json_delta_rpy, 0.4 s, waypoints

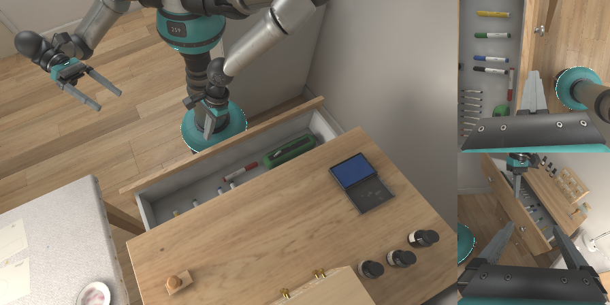R 379 -82 315, 18 86 -47, 91 4 42, 80. L 336 177 169, 31 -19 -93, -55 -83 -1, 0. Camera 688 426 858, -41 -21 -89, -32 94 -8

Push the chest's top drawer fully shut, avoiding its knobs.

{"right": {"position": {"x": 0.2, "y": 0.3, "z": -0.5}}, "left": {"position": {"x": -6.2, "y": -8.8, "z": -73.9}, "rotation": {"roll": -1.4, "pitch": -1.3, "yaw": 6.9}, "grip": 0.01}}
